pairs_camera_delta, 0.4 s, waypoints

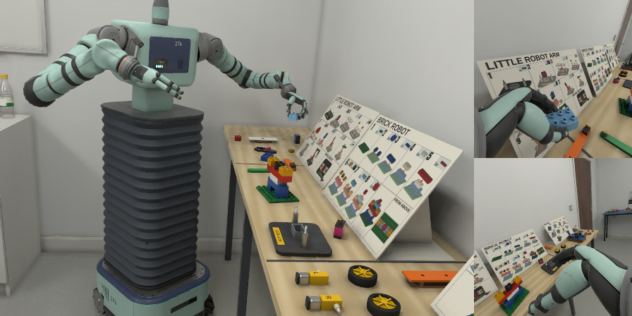R -173 -183 1133, 71 46 54, 46 27 -84, 75, tips 13 -4 105, 18 83 105, 3 84 105. L 229 -170 1653, -28 86 -43, -94 -16 30, 28, tips 13 -18 105, 17 -58 105, 4 -59 105. Base. Camera 464, 7 -96 -28

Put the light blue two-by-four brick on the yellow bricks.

R: position x=-2 y=+3 z=-4 rotation rx=+0.3 ry=+0.0 rz=-0.1 grip=+1 thumb thumb_x=+0 thumb_y=+0 thumb_z=+0 index index_x=-1 index_y=+0 index_z=+0 middle middle_x=+0 middle_y=+0 middle_z=+0 | L: position x=-2 y=+0 z=-4 rotation rx=+0.1 ry=+0.0 rz=+0.0 grip=-15 thumb thumb_x=+0 thumb_y=-7 thumb_z=-1 index index_x=+0 index_y=+5 index_z=-1 middle middle_x=+0 middle_y=+2 middle_z=-1 | base forward=+38 left=-75 turn_left=+3.5
